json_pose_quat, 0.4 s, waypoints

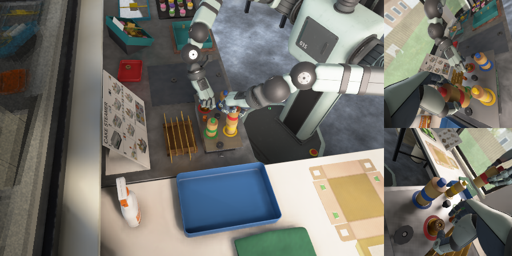R 534 -86 117, -1 -1 -100, 1 100 -1, 24, tips 14 14 91, 14 64 92, 6 36 63, -8 34 55. L 539 66 231, 0 0 -100, -47 88 0, 28, tips 13 -18 104, 21 -59 106, 5 -58 105, -9 -36 47. Base. Camera 968 436 929, -33 -46 -82, -84 54 4
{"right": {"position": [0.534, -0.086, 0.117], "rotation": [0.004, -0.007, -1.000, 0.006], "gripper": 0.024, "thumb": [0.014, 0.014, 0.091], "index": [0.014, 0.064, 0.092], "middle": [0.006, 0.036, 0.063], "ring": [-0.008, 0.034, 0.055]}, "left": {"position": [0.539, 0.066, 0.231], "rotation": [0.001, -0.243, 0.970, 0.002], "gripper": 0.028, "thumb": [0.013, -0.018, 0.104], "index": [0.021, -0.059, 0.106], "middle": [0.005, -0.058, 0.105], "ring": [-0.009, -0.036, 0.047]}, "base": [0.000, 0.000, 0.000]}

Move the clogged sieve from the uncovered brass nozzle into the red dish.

{"right": {"position": [0.535, -0.086, 0.112], "rotation": [0.004, -0.005, -1.000, 0.005], "index": [0.013, 0.064, 0.092], "ring": [-0.008, 0.033, 0.055]}, "left": {"position": [0.539, 0.066, 0.232], "rotation": [0.001, -0.244, 0.970, 0.002], "gripper": 0.014, "thumb": [0.018, -0.046, 0.094], "index": [0.018, -0.043, 0.101], "middle": [0.005, -0.046, 0.100], "ring": [-0.009, -0.037, 0.047]}}
